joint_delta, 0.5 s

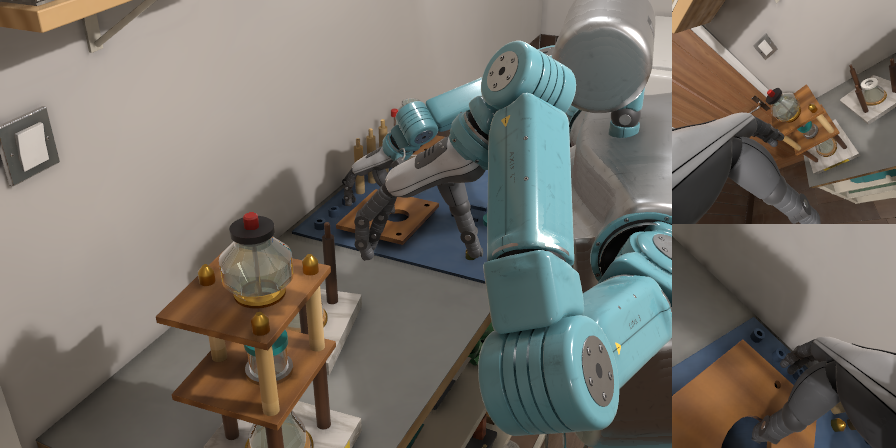R joints 72 82 -78 106 49 -52 60, 508 -473 48, 0 0 -100, 93 -36 0, 83, tips 15 -3 125, 24 96 126, 7 95 125. L joints 123 64 -48 130 105 -116 68, 341 269 401, 0 0 -100, -100 0 0, 96, tips 15 12 123, 21 -106 124, 4 -106 125. Torso joints 248. Base. Camera 280 1045 878, 17 -85 -50, -98 -17 -6

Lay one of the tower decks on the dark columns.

R483491493488479519517484t500507500i500492500m500490500
